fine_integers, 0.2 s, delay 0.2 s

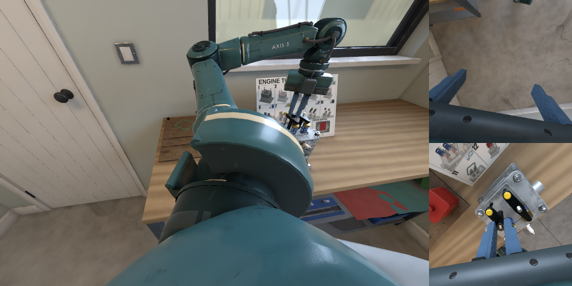R -121 -567 224, 0 0 -100, -99 15 0, 13. L 488 53 225, 0 0 -100, 0 100 0, 110. Base. Head -77 40. Camera 48 -83 454, 17 -75 -64, -98 -22 0
-12088,-56701,22435,-20447,23841,31,1344,48780,5264,22473,-10,31411,-8,11000,0,0,0,-13508,6967

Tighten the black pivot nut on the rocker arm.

-11940,-56683,22293,-16425,26753,1,2844,48805,5260,22448,-9,31415,-3,11000,-4,3,-2,-13479,6965
